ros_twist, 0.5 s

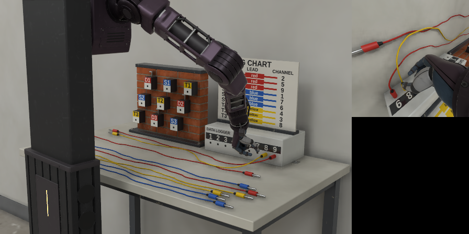R 481 -286 57, 68 -39 -61, -8 80 -60, 12, tips 13 22 104, 13 56 105, 5 36 62, -8 33 55, -18 33 50. Base. Camera -912 -1335 561, 68 70 -22, 72 -70 0

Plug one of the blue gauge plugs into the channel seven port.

twist: {linear: {x: -0.196, y: -0.028, z: 0.052}, angular: {x: 0.25, y: -0.22, z: -0.75}}
gripper: {position: 0.012}
thumb: {thumb_x: 0.000, thumb_y: 0.000, thumb_z: 0.000}
index: {index_x: 0.000, index_y: 0.000, index_z: 0.000}
middle: {middle_x: 0.000, middle_y: 0.000, middle_z: 0.000}
ring: {ring_x: 0.000, ring_y: 0.000, ring_z: 0.000}
little: {little_x: 0.000, little_y: 0.000, little_z: 0.000}
cmd_vel: {linear: {x: 0.000, y: 0.000}, angular: {z: 0.000}}
